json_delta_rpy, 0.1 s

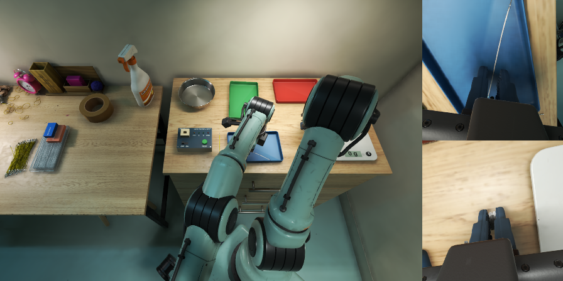R 68 -618 16, 24 -24 -94, -71 -70 0, 11. L 160 -388 16, -1 0 -100, -31 95 0, 17. Camera 4 -45 714, 34 -34 -88, -71 -71 0

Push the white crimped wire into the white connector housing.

{"right": {"grip": 0.10}, "left": {"position": {"x": 0.2, "y": 0.2, "z": -0.6}, "rotation": {"roll": 0.1, "pitch": 0.4, "yaw": 0.2}, "grip": 0.15}}
